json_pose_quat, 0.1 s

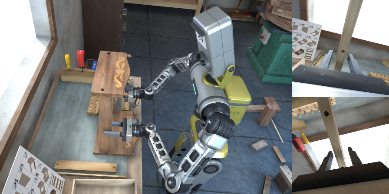R 494 -220 198, 100 0 0, 0 100 1, 48. L 495 56 199, 100 -1 0, -1 -100 0, 48. Base. Camera 434 883 1166, -9 -74 -67, -99 2 11
{"right": {"position": [0.494, -0.220, 0.198], "rotation": [0.708, 0.004, 0.707, 0.001], "gripper": 0.048}, "left": {"position": [0.495, 0.056, 0.199], "rotation": [0.003, 0.707, -0.003, 0.707], "gripper": 0.048}, "base": [0.000, 0.000, 0.000]}

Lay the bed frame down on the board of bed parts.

{"right": {"position": [0.507, -0.221, 0.198], "rotation": [0.707, 0.003, 0.707, 0.000]}, "left": {"position": [0.508, 0.056, 0.199], "rotation": [0.003, 0.708, -0.003, 0.706]}}
